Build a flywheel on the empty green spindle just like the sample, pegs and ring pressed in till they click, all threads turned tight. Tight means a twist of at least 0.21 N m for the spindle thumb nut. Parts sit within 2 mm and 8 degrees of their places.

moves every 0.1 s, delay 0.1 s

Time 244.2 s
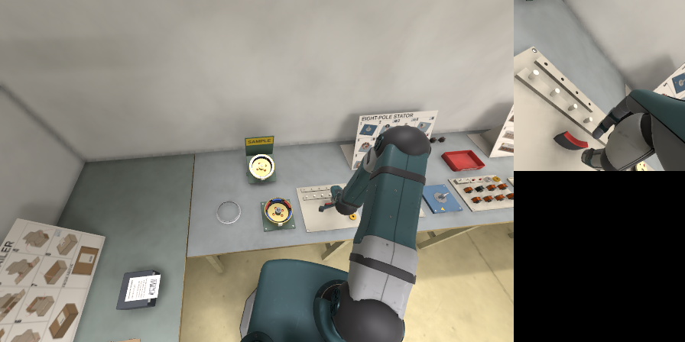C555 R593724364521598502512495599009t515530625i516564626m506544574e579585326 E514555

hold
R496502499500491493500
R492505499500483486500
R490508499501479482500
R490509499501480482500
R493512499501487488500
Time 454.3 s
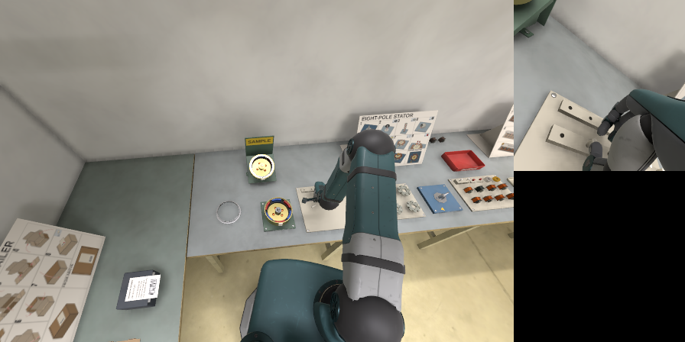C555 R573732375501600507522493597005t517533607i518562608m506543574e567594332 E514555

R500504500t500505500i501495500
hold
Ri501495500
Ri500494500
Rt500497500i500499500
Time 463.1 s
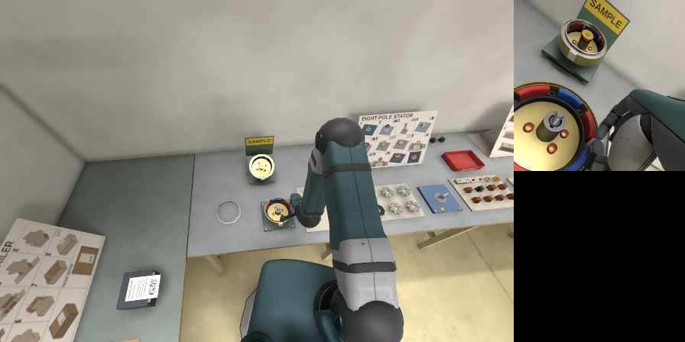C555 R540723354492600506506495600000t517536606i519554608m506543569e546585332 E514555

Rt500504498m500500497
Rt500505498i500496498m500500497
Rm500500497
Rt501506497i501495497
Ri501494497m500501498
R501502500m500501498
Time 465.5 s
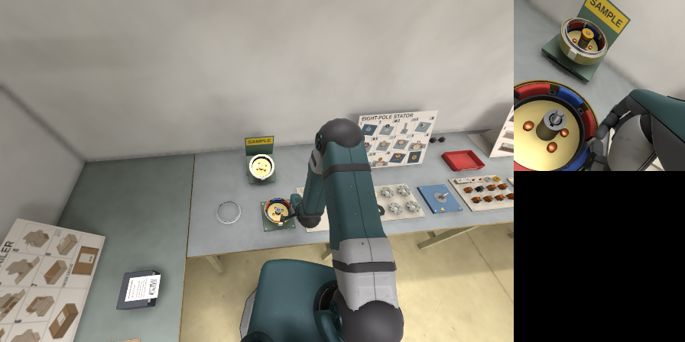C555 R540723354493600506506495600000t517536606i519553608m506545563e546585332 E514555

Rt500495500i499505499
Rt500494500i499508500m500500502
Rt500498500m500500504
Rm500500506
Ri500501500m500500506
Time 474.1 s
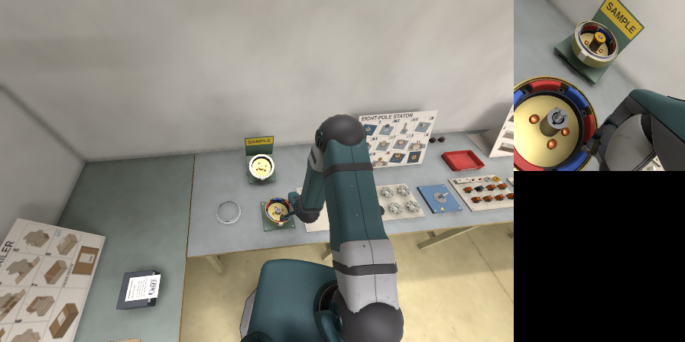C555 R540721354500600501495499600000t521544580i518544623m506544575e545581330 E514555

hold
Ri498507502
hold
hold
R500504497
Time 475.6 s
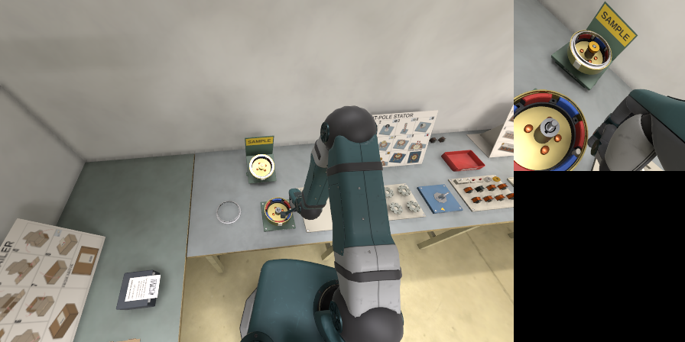C555 R539713353500600500494500600000t521544580i517548625m506544575e545572326 E514555

hold
Rt500500502i500502501
Rt499498518i498516504
Rt497481538i498537503
Rt495458541i498544501
Rt495448525i499542496
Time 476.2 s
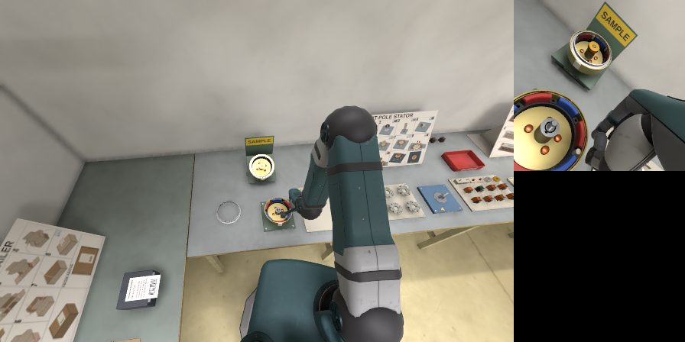C555 R539713353500600500494500600019t518528616i515581629m506544575e545572326 E514555

Rt497462507i500525495
Rt499480498
Rt500492498
hold
hold
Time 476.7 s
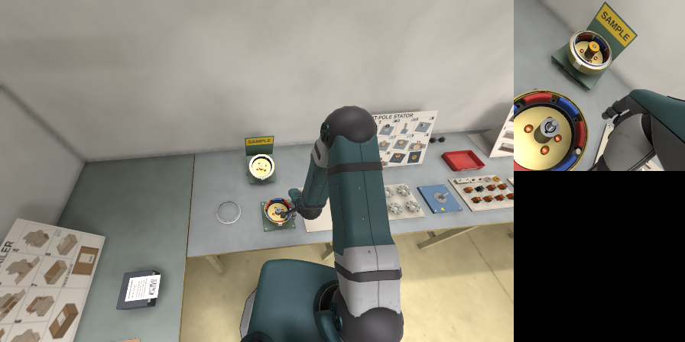C555 R539713353500600500494500600071t515488623i515605624m506544575e545572326 E514555

R507501503500502500500t500515501i500484500
R515502507500504500500t500517499i500483498
R519503509500505500500t500515497i500485495
R520503509500505500500t500511490i501486483
R522505510500506500500t500512484i501488485
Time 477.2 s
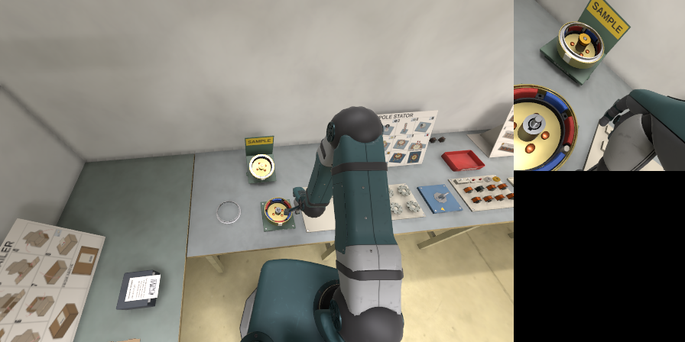C555 R546714357500600500501500600042t516507620i515583618m506544575e550573326 E514555

R525507511500506500500t500511487i501490490
R527507512500506500500t501511491i501491497
R527507512500506500500t501510497i501488500
R526507511500506500500t501512499i501489500
R526507512500506500500t501509500i501495500
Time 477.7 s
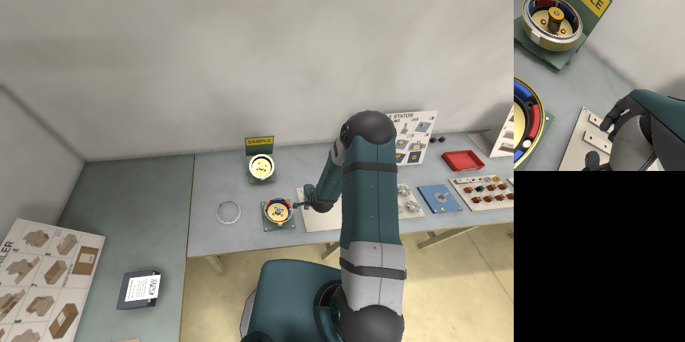C555 R559718363500600500512500599015t517524607i517566608m506544575e558577328 E514555

R527507512500506500500i501497500
R527507511500506500500i500499500
R526507512501505499500t499495499i500496499m500500499
R526507512501505499500t500499500i500499500
R526507512500505500500t500499499i500498499
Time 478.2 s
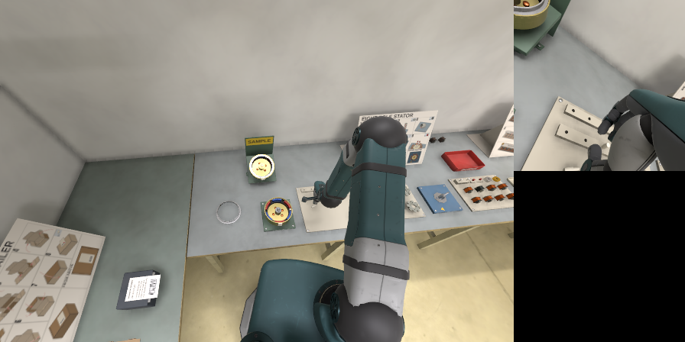C555 R572722369500600500522500597010t517527606i518562608m506544574e567582329 E514555

R525507511500505500500t501504499i501497499m500500499
R523508509500504500500t500500499i500499500m500500501
R519509508500503500500t500502499i500498499m500500499
R514510506500502500500t500501501i499502501m500500501
R509510503500502500500t500502501
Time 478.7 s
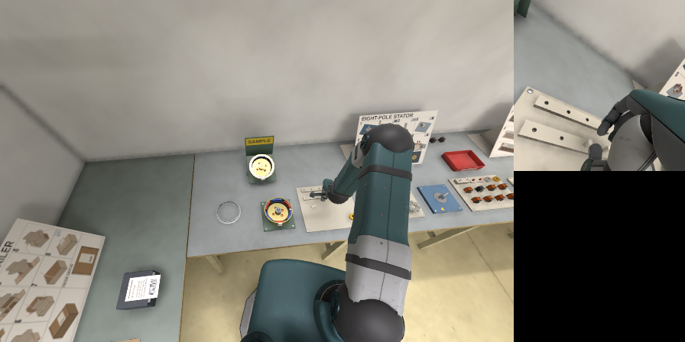C555 R582726374500600500529501596007t517531605i518561607m506543573e572587329 E514555

R506508502
R504505501
R502502501
R501501500
hold
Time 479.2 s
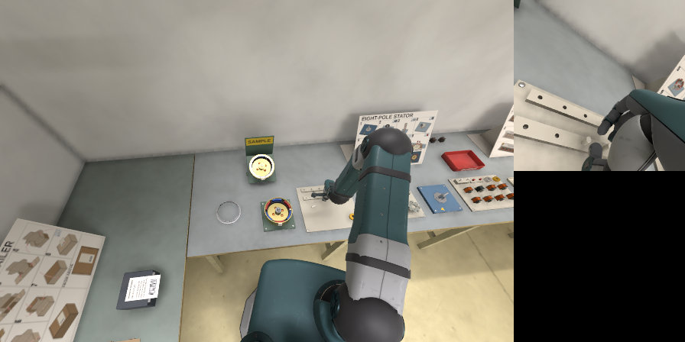C555 R584729375500600500530500595007t517531606i518562608m506543574e574590329 E514555

hold
hold
R498504502504500499500
R497508504506499498500
R498510503505499498500
R499508502
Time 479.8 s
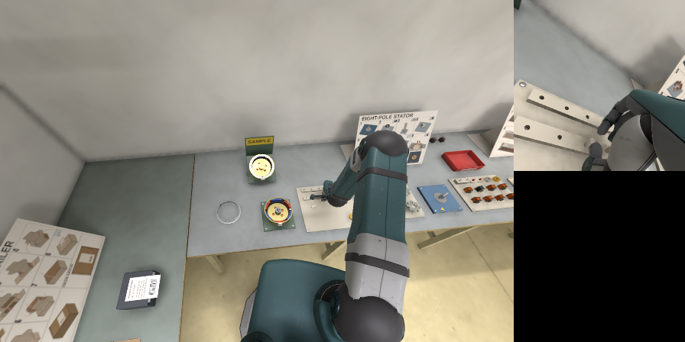C555 R584732376502600505529494595007t517531606i518563608m506543574e574594331 E514555

R499505500501500500500
R500502501
hold
hold
Rt500505500i501495500
hold
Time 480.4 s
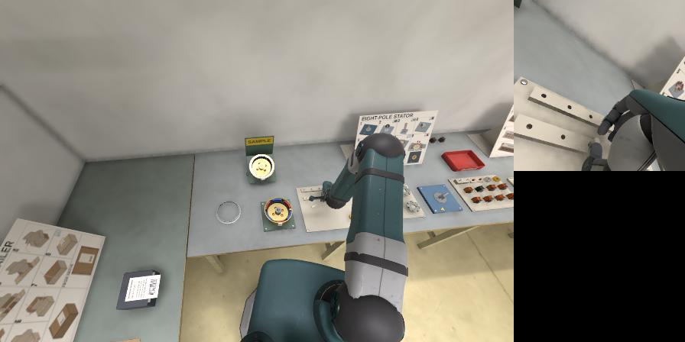C555 R583733377502600506529493595006t517531606i518562608m506543574e573595331 E514555

Ri501495500
Ri500494500
Rt500501500i500495500
Rt500498500i500499499
Rt500499499i500499498
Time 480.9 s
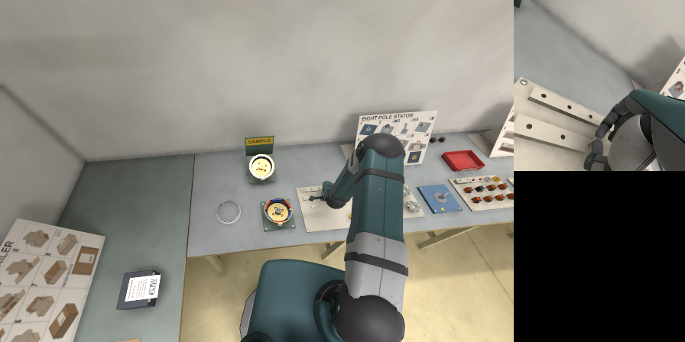C555 R583733377502600506529493595000t517536607i519555609m506543574e573595331 E514555

Rt501502497i501497497m500500497
Rt501504497i501495497
Rt500502499i500498499m500500497
Rt500503499i500497499m500500497
Ri501496499m500500497
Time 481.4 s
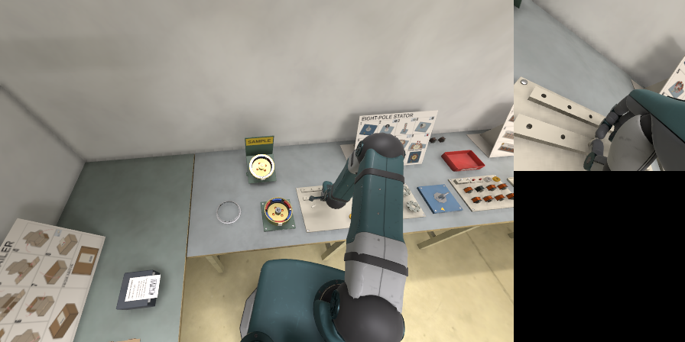C555 R583733377502600506529493595000t518535605i519554607m506543571e573595331 E514555

Rt501504499m500500497
Rt500505498i501495498m500500497
Rt500506498m500500497
Rm500500497
R500499500m500500497
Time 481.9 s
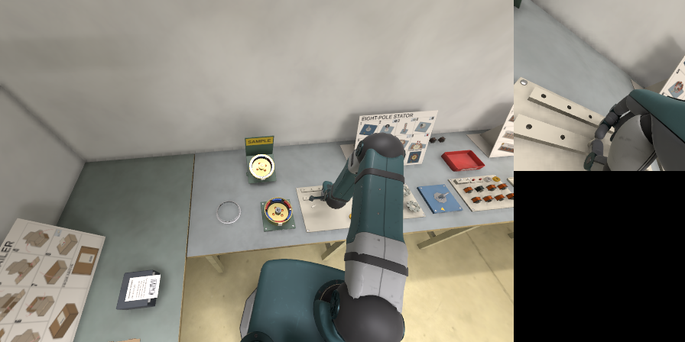C555 R583733377502600506529493595000t518535606i519554608m506544566e573595331 E514555

R500497500
R500495500
R500493500i501494497m500501499
R500492500
R500493499
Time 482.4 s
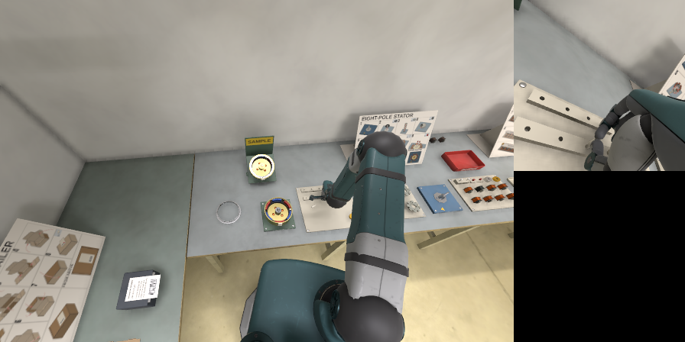C555 R583730377502600506529493595000t517536606i519554608m506544563e573593330 E514555

hold
hold
hold
R495487500500499500500t501504498i501495497
R488475498500497500500t501503499i501496498
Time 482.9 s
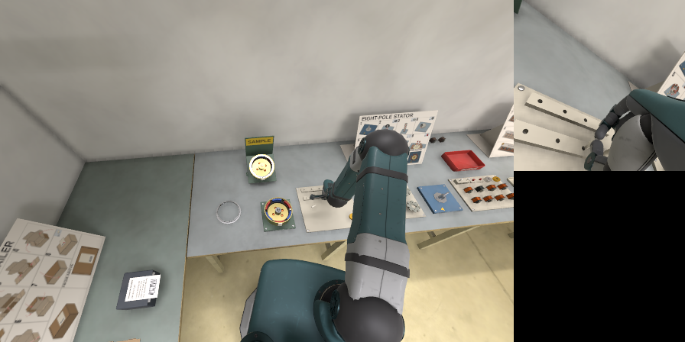C555 R583729376502600506529493595000t517536606i519554608m506544563e573590330 E514555

R473474495500494500500i500497498m500500501
R459482492500492500500t500502499m500500502
R452487492500490500500i500498499m500500503
R450490492499489500500m500500503
R449491491499488500500t500501499m500500503
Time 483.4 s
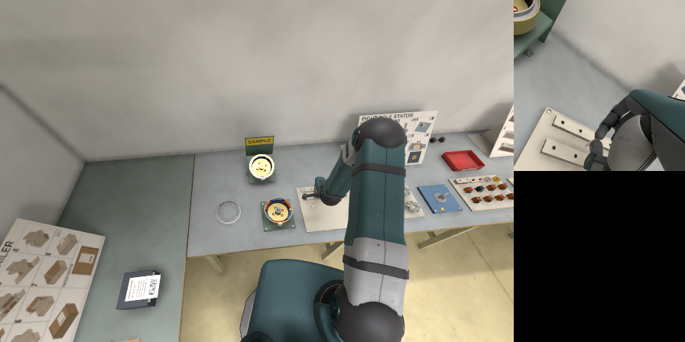C555 R566718373502600507516493598000t518535607i519554608m506544565e560580328 E514555

R449492491500488500500
R448493492500488501500m500500502
R447494492499488501500i500499499
R447495492499488501500m500500502
R448496491499488500500
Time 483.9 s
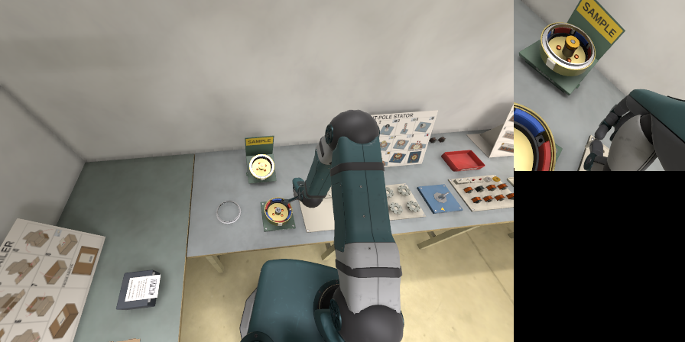C555 R540714369500600506494494600000t518535606i519554608m506544568e544575327 E514555

R449499490500488500500i500498499
R453502491500488500500
R467509493500492500500
R483514496
R494512498
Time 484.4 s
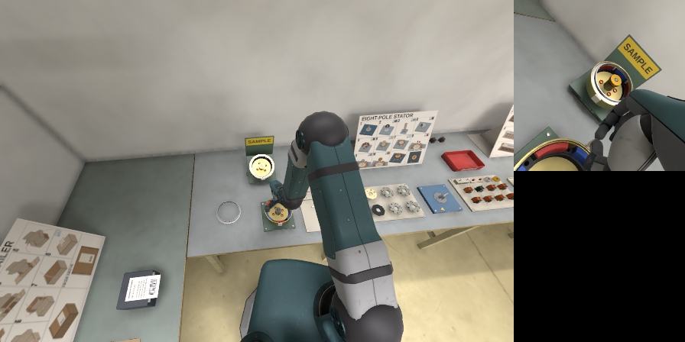C555 R519716365500600506476494597000t518535606i519554608m506544569e531578327 E514555

R498505500
R499501500500500500500
hold
hold
hold
R500503500497501500500
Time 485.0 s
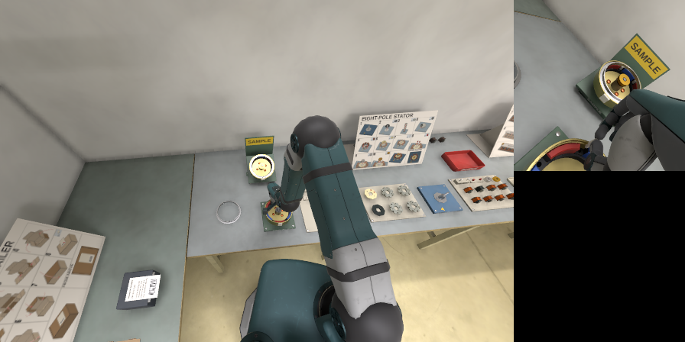C555 R518718364499600505476495597000t518535606i519554608m506544569e531579327 E514555

R500507500495501500500
R500508500495501499500
R500507500
R500504500499500500500
hold
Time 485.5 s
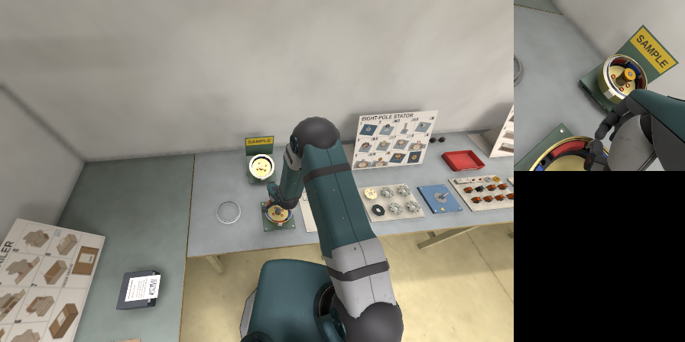C555 R518722364500600499477501597000t518535606i519554608m506544569e530581328 E514555

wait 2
R501500500
R501501500
R500502500
R500502500
hold
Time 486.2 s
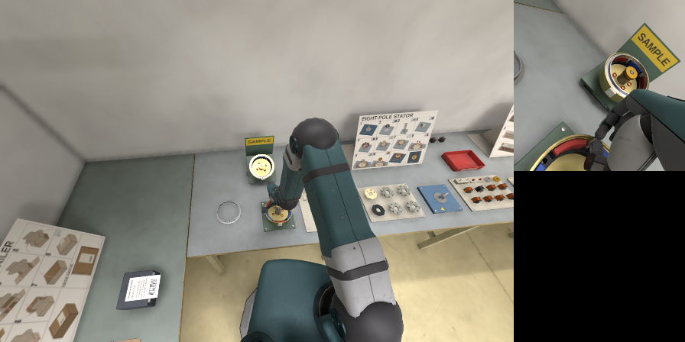C555 R518722364500600499477501597000t518535606i519554608m506544569e530582328 E514555

hold
hold
R500501500t500504499i501496498
R500502500t500506498i501494497m500500498
R500503500m500500497
R500503500t501506497
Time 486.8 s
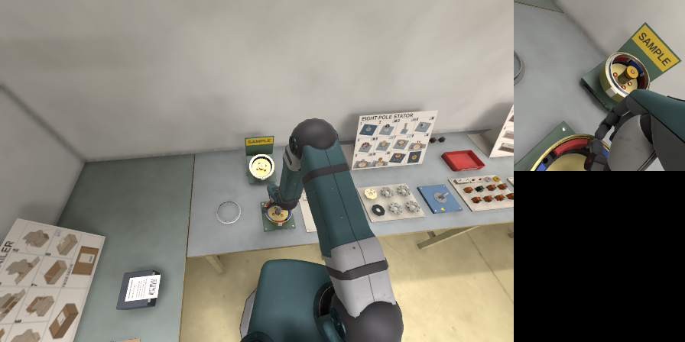C555 R518723364500600499477500597000t517535606i519554608m506544568e530583329 E514555

R500503500m500500497
Rm500500497
hold
hold
Ri501494496m500501499
R501503499
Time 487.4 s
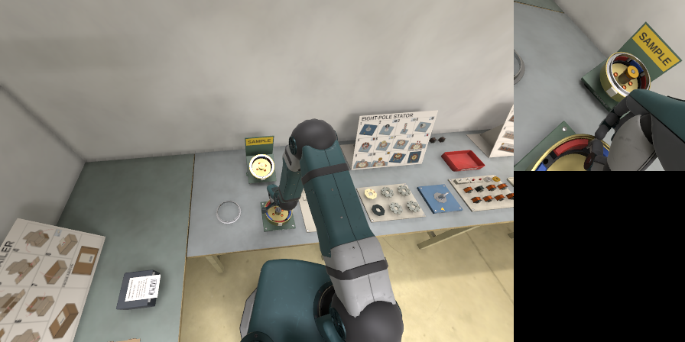C555 R518723365500600500477500597000t518535606i519554608m506544564e530583329 E514555

hold
hold
hold
hold
hold
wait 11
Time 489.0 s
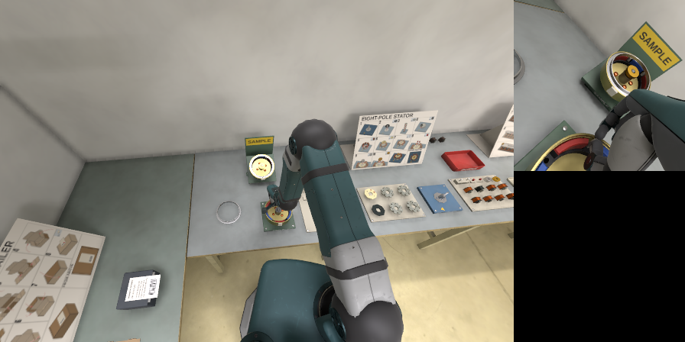C555 R518723365500600499477500597000t518535606i519553608m506545563e530583329 E514555

hold
R500501500
R500500500t500504499i501495498
Rt500502499i500498499
R501500500t500499500i500501500
Rt500497500i500504500
Rt500495500i499505500
Rt500497500i499507500m500500502
Rt500499500m500499503
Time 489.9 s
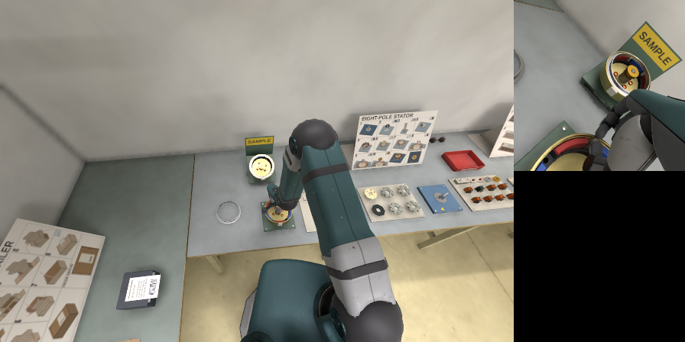C555 R518723364500600499477501597005t518532606i518557608m506545563e530583329 E514555

Rt500501500m500499505
Rm500499506
Rm500500506
R500498500m500500505
R500493500m500499503
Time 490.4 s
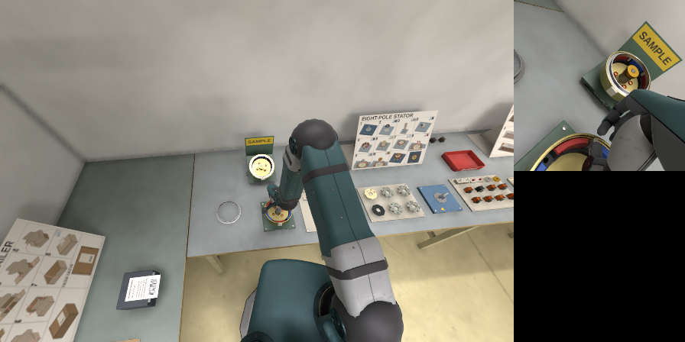C555 R518723364500600499477501597005t518532606i518562608m506544571e530583329 E514555

R500489500m500500502
R500491500
R500496500
R500499500m500500501
hold
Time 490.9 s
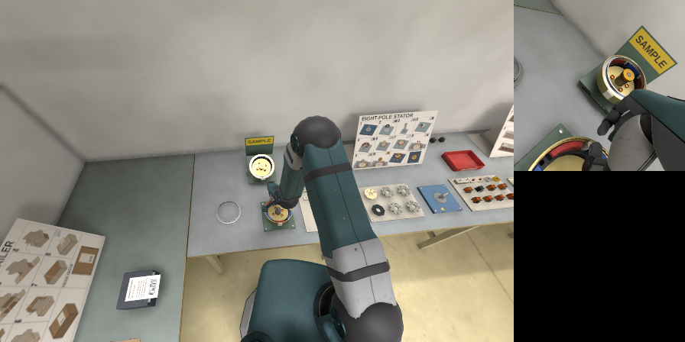C555 R518720364500600499477501597005t518532606i518562608m506544574e531580327 E514555

hold
R511491502500503500500t500499500i500501500
R524484505500506500500
R539487507500509500500
R549495508500512500500
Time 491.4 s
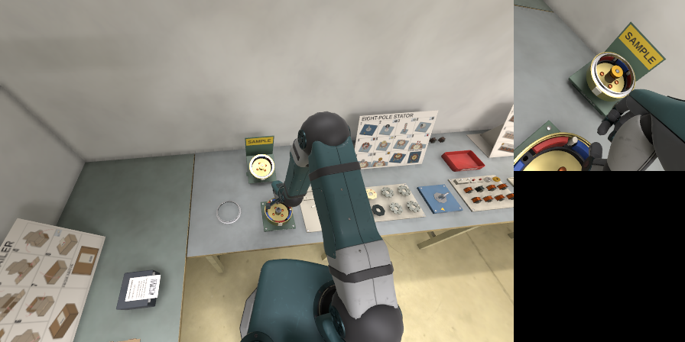C555 R527715366500600500485500599006t518532606i518562608m506543574e537575327 E514555

R554501508500513500500
R556503507500513500500
R556505506500513499500
R556506507500513499500
R556507508500512499500
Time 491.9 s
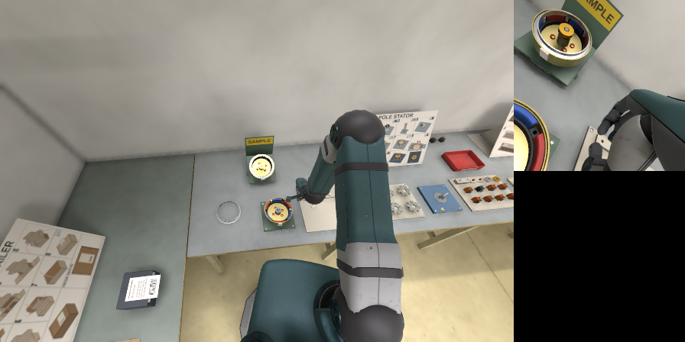C555 R554717370499600499508501600006t518531606i518563608m506543574e555577328 E514555

R556507508500512499500
R556508507501512499500
R556509507501512500500
R555512507500511500500
R552514507500510499500
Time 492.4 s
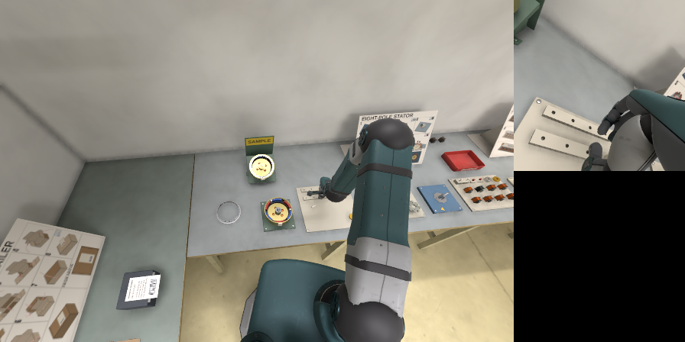C555 R582722375499600500530500596006t518531606i518563608m506543574e572583328 E514555

R539517504500507499500
R525518502500504499500
R512513501
R505506500501501500500
hold
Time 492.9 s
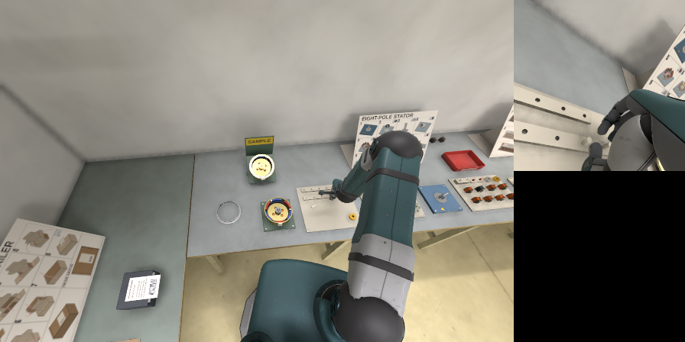C555 R594729376500600500537500593006t518531606i518563608m506543574e579591328 E514555

R501500500500500500500
hold
hold
R498503502503500499500
R497507504506499498500
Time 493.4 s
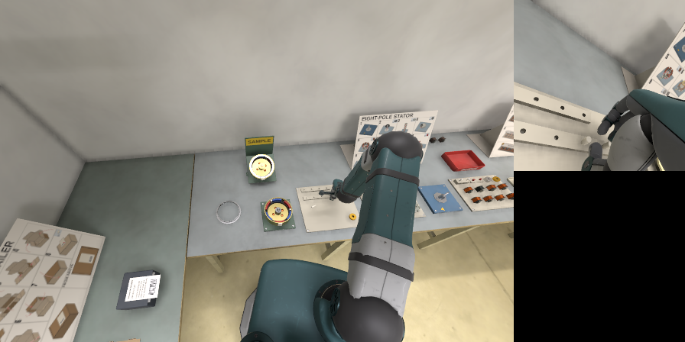C555 R594730376500600501537499593006t518531606i518563608m506543574e579592328 E514555

R498509503505499498500
R499508501
R500505501502500499500
R500503500
R499502500500500500500
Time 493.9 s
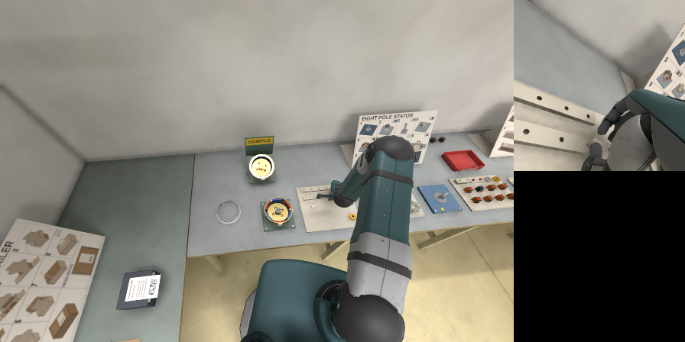C555 R593733378503600507536493593006t518531606i518563608m506543574e579596329 E514555

hold
R500500500
Rt500505500i500495500
hold
Ri501495500
Ri501495500
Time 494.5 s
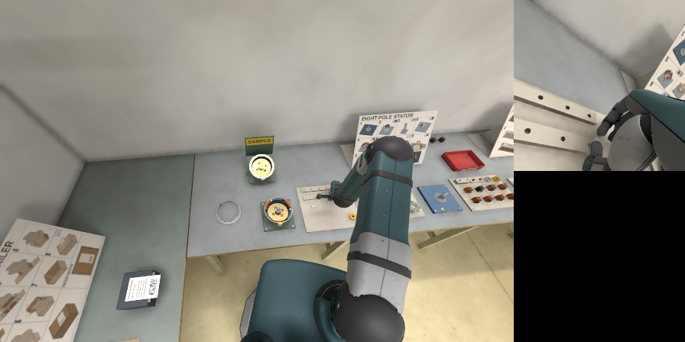C555 R593733378502600506536493593001t518535606i518559608m507543574e579596329 E514555

Rt500501500i501495500
Rt500498500i500499500
Rt500499499i500499499m500500499
Rt500502497i500497497m500500497
Rt501505497i501496497
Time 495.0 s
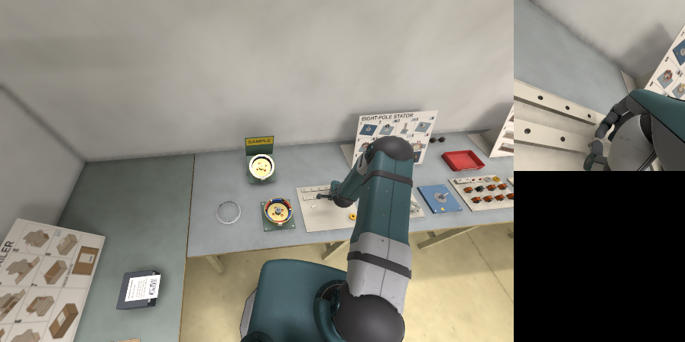C555 R593733378502600506536493593000t517535606i519555608m507543574e579596329 E514555

Rt501504498m500500497
Rt501505499i501496499m500500497
Rm500500497
Rm500500497
Rt500505498i500495498m500500497
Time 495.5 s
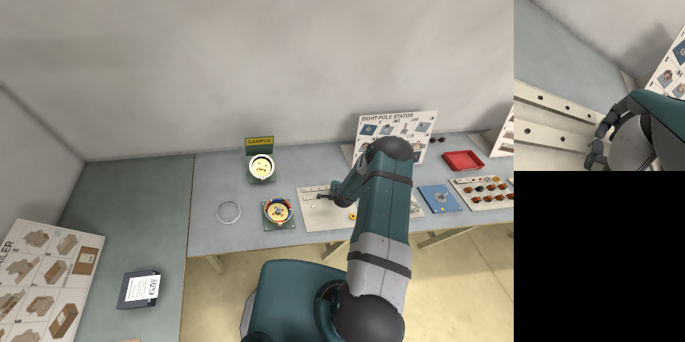C555 R593733378502600506536493593000t518536606i519555608m507544569e579596329 E514555

hold
R500500500i501494497m500500497
R500498500
R500496500
R500495500t501506497m500501498
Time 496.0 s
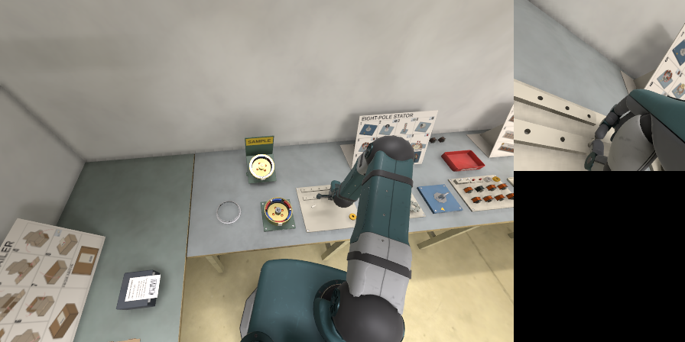C555 R593732378502600506536493593000t517536606i519554608m507544565e579595329 E514555

R500494500
R500493500
R500493500
R500496500
hold
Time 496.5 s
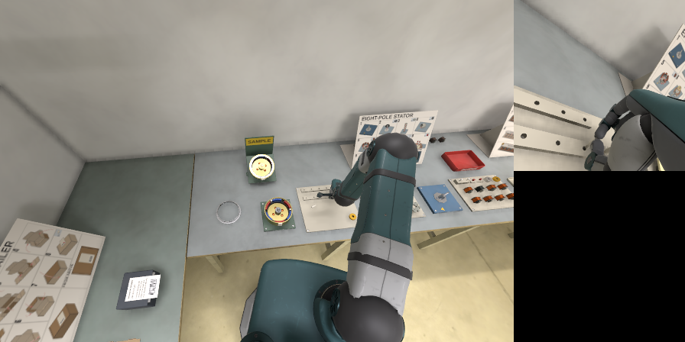C555 R593729378502600507536493593000t517536606i519554608m507545563e579593329 E514555

hold
R495485498500499500500t501504499i500496498
R486471495500498500500t501503499i500497498
R471469491500495500500t501502499m500500501
R458476487499493501500i501498499m500500502
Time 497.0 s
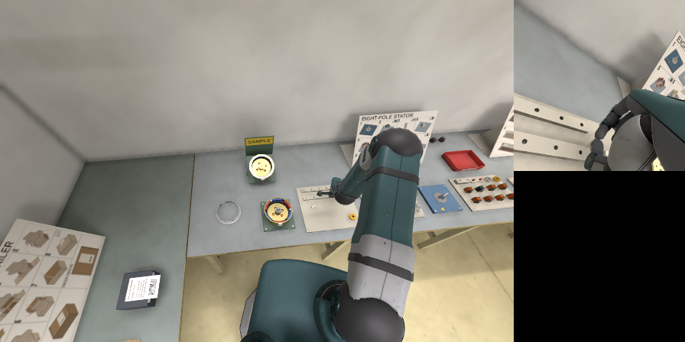C555 R589722376502600507534493594000t518536606i519554608m507545563e575583327 E514555

R450481486499491501500i500498499m500500503
R447485485500490501500t500501499
R446488484500489501500m500499503
R445491484499489501500
R445493484499488501500i500499499m500500502
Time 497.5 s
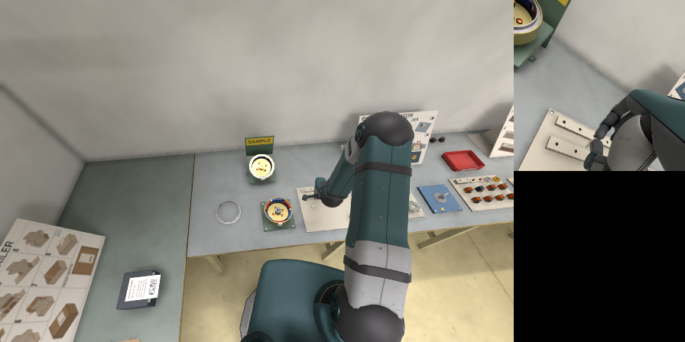C555 R564713368500600506517494598000t518535606i519554608m507544567e559574326 E514555

R444494484499488501500m500500502
R443496484499487501500
R443498484499487501500
R443500483499487501500
R444503483499487501500
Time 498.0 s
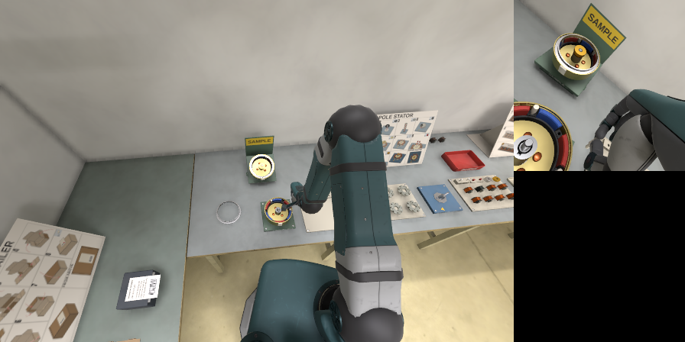C555 R535711359498600504494495600000t518536606i519554608m507544569e541571325 E514555

R445507484499486501500
R449512485500487501500m500500501
R464517489500491501500
R480519494
R492513498
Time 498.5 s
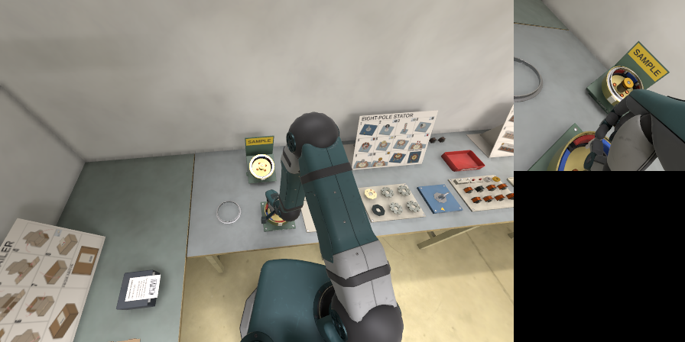C555 R513716352496600503473496596000t518536606i519554608m507543570e526578325 E514555

R497506499
R498501499500500500500
hold
hold
hold
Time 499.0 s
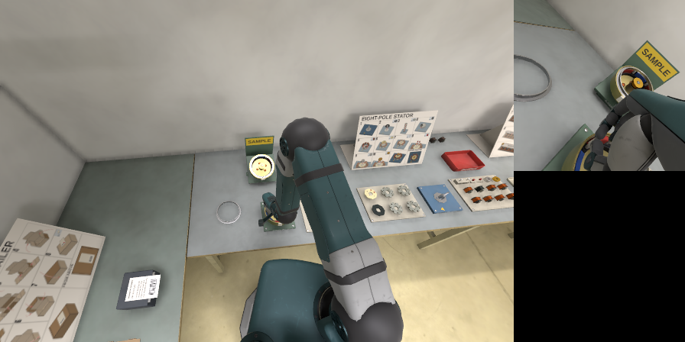C555 R511719352495600503473496596000t518536606i519554608m507543570e525579325 E514555

R501503501499502501500
R501507501498504503500
R501508500498504502500
R501507499499502501500
hold
hold
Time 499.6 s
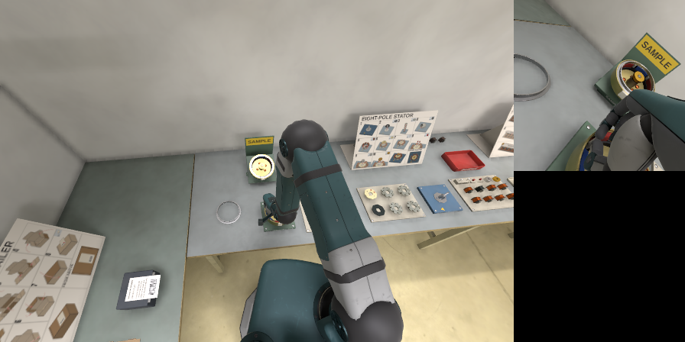C555 R512722352493600501478498597000t518536606i519554608m507543570e525582327 E514555

hold
R500501501
hold
R500502500
R500502500
hold
